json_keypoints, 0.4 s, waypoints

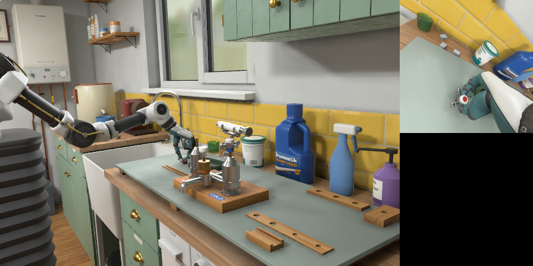R 654 -264 75, 0 0 -100, 91 -41 0, 21, tips 15 26 125, 24 60 126, 6 64 125, -10 40 66, -21 39 60. Base. Camera -172 -1388 416, 62 76 -18, 77 -64 -4
{"arm": {"points": [653.9, -264.4, 195.2, 635.6, -255.9, 75.2, 672.5, -272.6, 75.2], "thumb": [15.1, 26.4, 124.5], "index": [23.8, 60.3, 126.0], "middle": [6.2, 63.6, 125.5], "ring": [-9.9, 39.9, 65.9], "little": [-21.5, 38.9, 59.6]}, "base": [0.0, 0.0, 0.000]}

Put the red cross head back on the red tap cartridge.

{"arm": {"points": [653.6, -264.0, 195.3, 643.6, -259.6, 75.3, 663.0, -268.6, 75.3], "thumb": [16.0, 43.9, 119.6], "index": [22.3, 51.3, 122.7], "middle": [6.2, 55.6, 122.5], "ring": [-9.9, 39.9, 62.9], "little": [-20.5, 38.9, 56.6]}, "base": [-0.1, -0.4, 0.000]}
